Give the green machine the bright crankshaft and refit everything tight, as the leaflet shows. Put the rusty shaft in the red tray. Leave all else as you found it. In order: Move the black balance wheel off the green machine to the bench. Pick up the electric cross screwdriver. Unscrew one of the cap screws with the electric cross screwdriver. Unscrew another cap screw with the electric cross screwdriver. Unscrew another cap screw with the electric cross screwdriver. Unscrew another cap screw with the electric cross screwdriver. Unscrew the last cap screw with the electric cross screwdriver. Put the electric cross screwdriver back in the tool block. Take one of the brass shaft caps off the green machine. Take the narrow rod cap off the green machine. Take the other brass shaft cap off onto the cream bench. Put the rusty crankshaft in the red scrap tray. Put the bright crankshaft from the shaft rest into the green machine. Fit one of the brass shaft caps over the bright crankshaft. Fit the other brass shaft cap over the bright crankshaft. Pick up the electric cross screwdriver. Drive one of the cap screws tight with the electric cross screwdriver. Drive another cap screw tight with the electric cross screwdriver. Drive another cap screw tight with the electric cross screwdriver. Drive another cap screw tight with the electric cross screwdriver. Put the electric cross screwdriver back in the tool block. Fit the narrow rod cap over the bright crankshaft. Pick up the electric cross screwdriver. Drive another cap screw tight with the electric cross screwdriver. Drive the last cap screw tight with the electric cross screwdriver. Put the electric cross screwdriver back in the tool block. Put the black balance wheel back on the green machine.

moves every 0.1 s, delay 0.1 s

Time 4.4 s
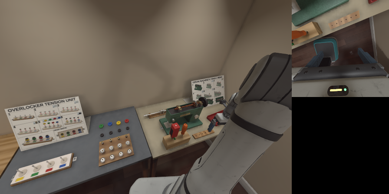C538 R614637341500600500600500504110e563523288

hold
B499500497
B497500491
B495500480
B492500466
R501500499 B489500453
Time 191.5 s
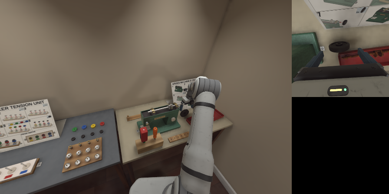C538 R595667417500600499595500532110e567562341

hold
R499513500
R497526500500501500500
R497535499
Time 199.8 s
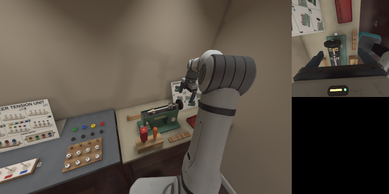C538 R574614394500600500532500405110e551528307

done
